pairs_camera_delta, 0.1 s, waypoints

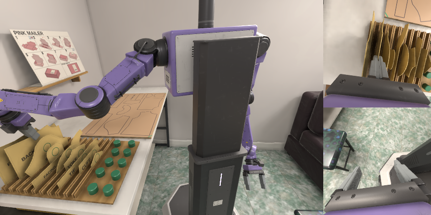R 545 461 890, 3 95 -30, -97 -4 -22, 94. L -537 121 650, 11 72 69, 99 0 -16, 1. Base. Camera 1286, -7 -91 -41

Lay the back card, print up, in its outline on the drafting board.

R: position x=-1 y=+0 z=-1 | L: position x=-3 y=-61 z=-14 rotation rx=-0.1 ry=+0.1 rz=-0.4 grip=-1 | base forward=+0 left=+0 turn_left=+0.0
